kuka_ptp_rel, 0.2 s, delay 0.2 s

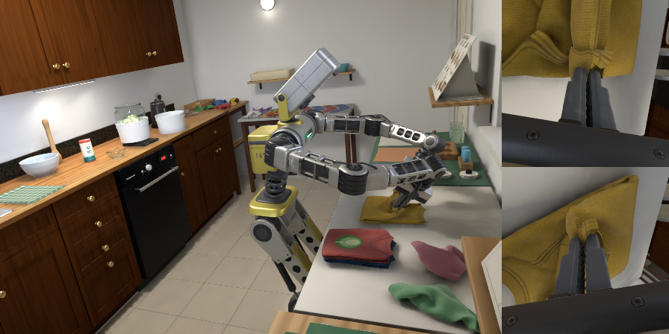R joints 78 26 -84 66 -66 101 -49, 440 -108 876, -54 27 -80, -84 -11 53, 4. L joints 82 12 -91 54 118 -101 -56, 450 48 877, -57 -20 -80, -82 21 53, 2. Torso joints 369. Base. Camera 479 -1436 1501, -39 87 -31, 92 36 -14

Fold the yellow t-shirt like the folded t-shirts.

R: PTP_REL {A1 -0.53, A2 -2.19, A3 -0.18, A4 -5.19, A5 -0.05, A6 1.02, A7 -2.87}
R: GRIP(0.0)
L: PTP_REL {A1 -0.75, A2 -3.60, A3 -0.28, A4 -7.72, A5 -0.50, A6 -2.10, A7 -4.12}
L: GRIP(0.0)
